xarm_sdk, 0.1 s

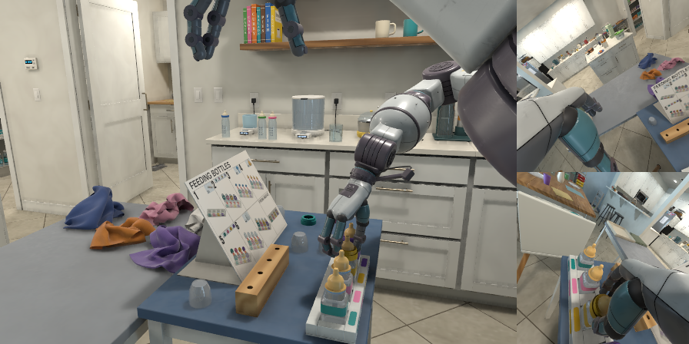R 588 -132 105, -1 0 -100, 62 78 -1, 46, tips 21 23 153, 30 91 154, 6 90 154. L 715 212 568, 0 0 -100, -100 0 0, 119, tips 22 14 152, 30 -130 154, 6 -130 154. Base. Camera 529 785 535, 29 -93 -25, -96 -29 -2
right.set_servo_cartesian([588.5, -132.2, 104.8, -179.6, -0.2, 141.7])
right.set_gripper_position(331)
right.move_thumb(21.4, 23.3, 153.2)
right.move_index(29.7, 90.5, 154.3)
right.move_middle(5.6, 89.6, 154.1)
left.set_servo_cartesian([715.1, 212.3, 568.3, 180.0, 0.0, -90.0])
left.set_gripper_position(850)
left.move_thumb(21.6, 13.6, 151.9)
left.move_index(29.9, -129.7, 153.6)
left.move_middle(5.8, -130.2, 154.5)
base.move(0.0, 0.0, 0.0)

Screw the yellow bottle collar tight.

right.set_servo_cartesian([588.1, -130.9, 102.8, -179.8, 0.2, 125.7])
right.set_gripper_position(225)
right.move_thumb(25.1, 47.2, 148.2)
right.move_index(29.3, 76.5, 151.6)
right.move_middle(6.0, 82.2, 152.1)
left.set_servo_cartesian([715.5, 213.0, 567.5, 180.0, 0.0, -89.9])
base.move(-0.2, 0.1, 0.0)
